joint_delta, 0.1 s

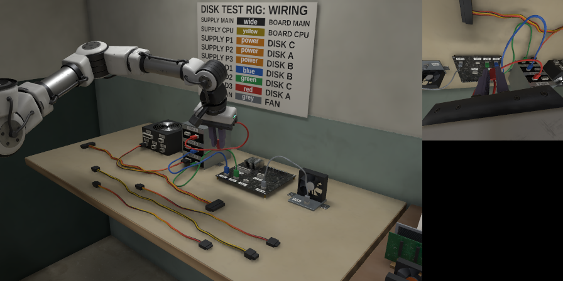R joints -25 108 92 99 -88 -90 -94, 772 -178 164, 29 17 -94, -37 93 6, 15. Torso joints 652. Base. Camera 29 -907 549, 66 67 -34, 71 -70 0

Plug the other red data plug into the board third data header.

R510494526547639582530485 B500500500
